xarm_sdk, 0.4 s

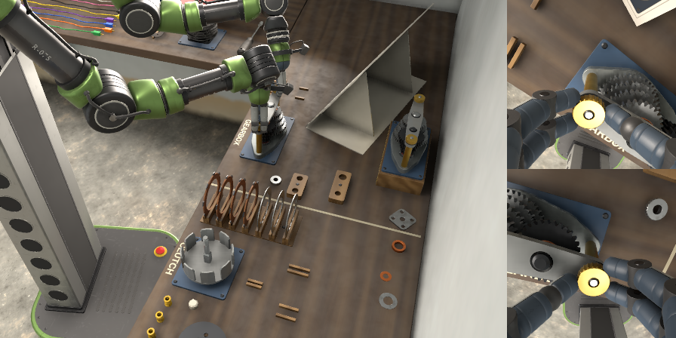R 520 93 944, 0 -3 -100, 13 -99 3, 20, tips 0 -19 145, 12 18 146, -12 18 147. L 560 250 943, -1 2 -100, 31 -95 -3, 19, tips 0 18 145, 12 -18 147, -12 -18 147. Base. Camera 609 -948 1863, -7 69 -72, 100 9 -1
right.set_servo_cartesian([519.5, 92.9, 944.5, 178.3, 0.3, 7.2])
right.set_gripper_position(133)
right.move_thumb(0.0, -18.8, 144.8)
right.move_index(11.5, 18.2, 146.3)
right.move_middle(-11.5, 17.7, 146.6)
left.set_servo_cartesian([560.1, 250.3, 943.1, -178.4, 0.2, 18.1])
left.set_gripper_position(128)
left.move_thumb(0.0, 18.3, 144.9)
left.move_index(11.5, -17.7, 146.6)
left.move_middle(-11.5, -17.7, 146.6)
base.move(0.0, 0.0, 0.0)

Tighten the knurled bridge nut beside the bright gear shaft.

right.set_servo_cartesian([519.8, 93.9, 944.5, 178.6, -0.1, -20.3])
right.set_gripper_position(29)
right.move_thumb(0.0, -7.7, 140.8)
right.move_index(11.5, 8.8, 142.8)
right.move_middle(-11.5, 6.2, 143.2)
left.set_servo_cartesian([559.8, 249.8, 944.0, -178.6, 0.3, -9.8])
left.set_gripper_position(30)
left.move_thumb(0.0, 6.0, 140.2)
left.move_index(11.5, -7.0, 142.8)
left.move_middle(-11.5, -8.3, 143.7)
base.move(-0.1, 0.0, 0.0)
